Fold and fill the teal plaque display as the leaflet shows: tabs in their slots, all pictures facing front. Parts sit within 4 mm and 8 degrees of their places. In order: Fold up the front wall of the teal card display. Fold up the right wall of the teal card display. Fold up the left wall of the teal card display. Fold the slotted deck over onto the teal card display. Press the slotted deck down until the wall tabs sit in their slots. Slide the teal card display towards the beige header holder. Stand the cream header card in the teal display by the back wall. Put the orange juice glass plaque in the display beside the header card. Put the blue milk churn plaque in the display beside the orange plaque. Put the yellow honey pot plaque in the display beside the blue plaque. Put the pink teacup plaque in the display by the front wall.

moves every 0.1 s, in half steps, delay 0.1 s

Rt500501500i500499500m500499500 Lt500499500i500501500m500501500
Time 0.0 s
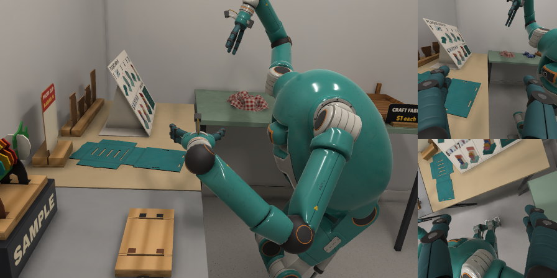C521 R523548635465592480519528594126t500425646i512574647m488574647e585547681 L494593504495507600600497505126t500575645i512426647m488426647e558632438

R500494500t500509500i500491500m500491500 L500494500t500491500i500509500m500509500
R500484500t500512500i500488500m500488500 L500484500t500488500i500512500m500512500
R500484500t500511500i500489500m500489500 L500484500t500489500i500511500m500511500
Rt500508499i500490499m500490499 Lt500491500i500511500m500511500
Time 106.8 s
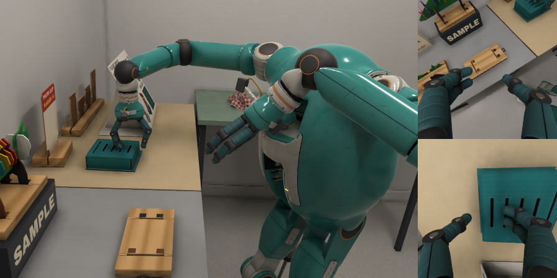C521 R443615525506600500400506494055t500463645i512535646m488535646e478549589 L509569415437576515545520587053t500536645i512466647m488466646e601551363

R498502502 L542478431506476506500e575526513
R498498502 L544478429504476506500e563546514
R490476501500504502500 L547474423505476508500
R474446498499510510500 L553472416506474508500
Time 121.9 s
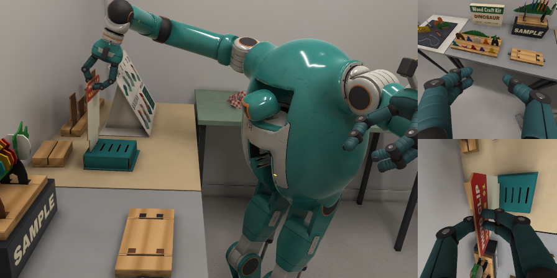C521 R417570525467594499594533503000t500484645i512498638m488498639e456532596 L561550381429564471469508595053t500536645i512466647m488466646e645573410

R500490500
R502476500502500502500
R512478499499500508500
R526492501498500514500
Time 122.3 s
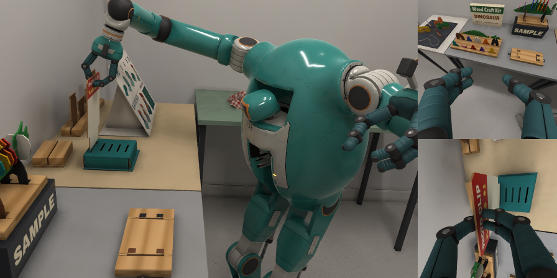C521 R417567525466594499594534503000t500484645i512498638m488498639e456531595 L561550381429564471469508595053t500536645i512466647m488466646e645573410

R536504502500500518500
R538508500500500520500
R538512500500498522500
R540512500500500522500
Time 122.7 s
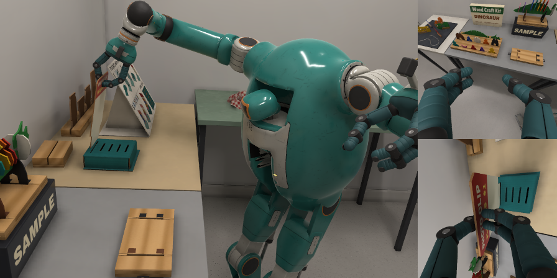C521 R425567525453588498588547503000t500484645i512498638m488498639e458530599 L561550381429564471469508595053t500536645i512466647m488466646e645573410

R540512500500500520500
R540514500500500520500e500498500
R540514500500500520500e498498496
R536510500500500518500
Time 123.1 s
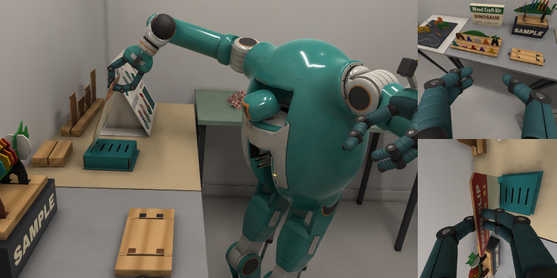C521 R433570526439579498579561503000t500484645i512498638m488498639e458530601 L561550381429564471469508595053t500536645i512466647m488466646e645573410

R522504498501500512500
hold
R500502500500500500500
hold
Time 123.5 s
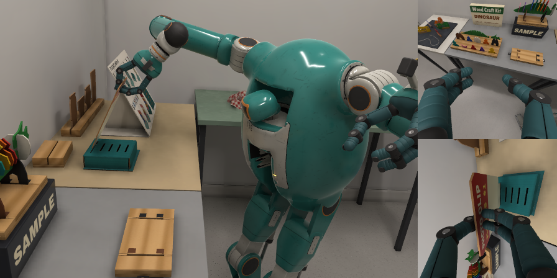C521 R437571525433574498574567503000t500484645i512498638m488498639e457531599 L561550381429564471469508595053t500536645i512466647m488466646e645573410

hold
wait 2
R488508503
R479518504
R488518503
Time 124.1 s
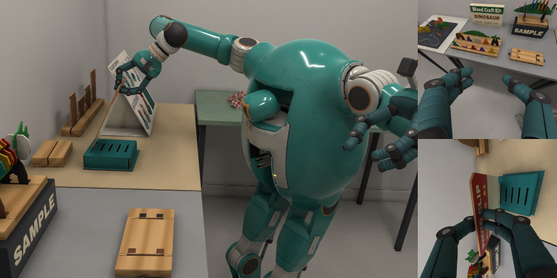C521 R437571525433575498575567503000t500484645i512498638m488498639e458531600 L561550381429564471469508595053t500536645i512466647m488466646e645573410

R500512500
R506506499
R506506501
R504506500
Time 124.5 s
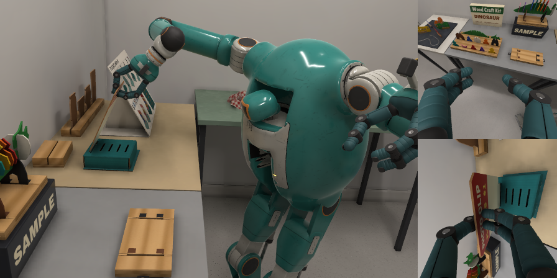C521 R435575526433575498575567503000t500484645i512498638m488498639e457532600 L561550381429564471469508595053t500536645i512466647m488466646e645573410

R502504500
R494498499501500494500
R480492500502500486500
R462486500500500478500
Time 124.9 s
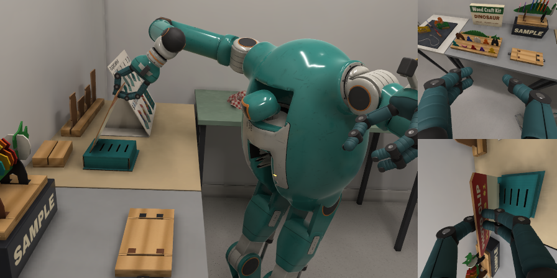C521 R435575526435576498576565504000t500484645i512498638m488498639e457532600 L561550381429564471469508595053t500536645i512466647m488466646e645573410

R448484498501500470500
R440486499500500466500
R438492499500500466500
R442500500501500470500
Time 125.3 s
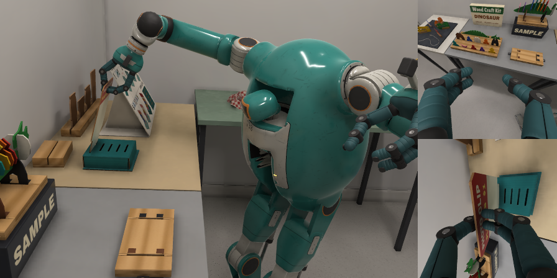C521 R425572525451587498587549504000t500484645i512498638m488498639e458531600 L562550381429564471469508595053t500536645i512466647m488466646e645573410

R452508501501500474500
R472512501502500484500t500498501i500494496m500494496
R488510501t500497501i500492495m500492495
Rt500496501i500492495m500492495
